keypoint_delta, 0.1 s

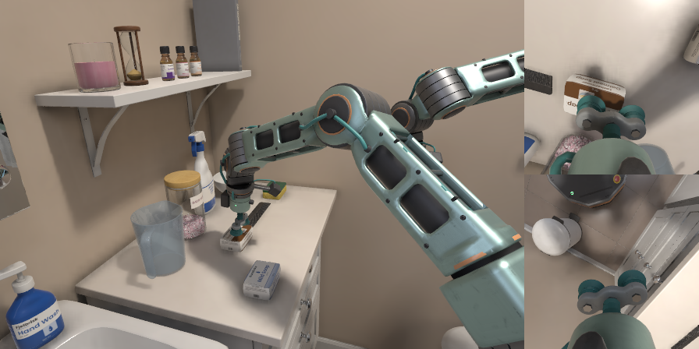R 307 333 694, 0 100 0, -91 0 -42, 40. L -75 433 767, -7 99 12, -34 9 -94, 40. Camera 501, -1 35 94, 100 4 0

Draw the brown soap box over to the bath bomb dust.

R500500500499500500499500500 L489507526498500505498498505
